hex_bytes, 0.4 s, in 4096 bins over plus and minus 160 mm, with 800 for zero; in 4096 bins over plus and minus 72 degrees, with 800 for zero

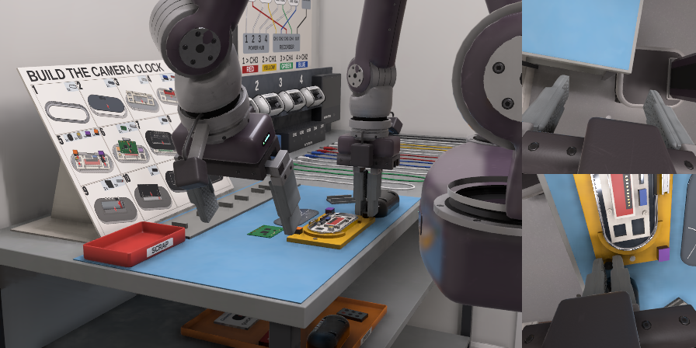R 179 283 1090, 0 100 0, -89 0 45, 11. L -14 189 708, 22 87 45, 89 1 -45, 94. Base. Camera 1089, 0 20 98, 100 0 0

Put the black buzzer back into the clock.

86182B74B82F7FC801E93800800800800800800007800800800
